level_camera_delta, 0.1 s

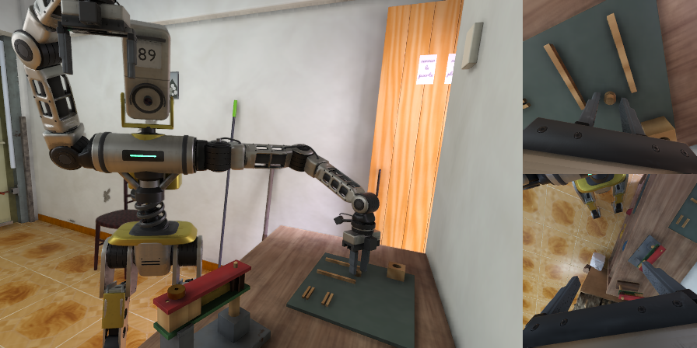R -337 -100 602, 0 100 0, 99 0 16, 110. L 321 417 806, 0 100 -1, 89 0 46, 35. Base. Camera 1311, 1 17 99, 100 -5 0

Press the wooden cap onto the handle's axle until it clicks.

R500500500 L500508500 B500500500
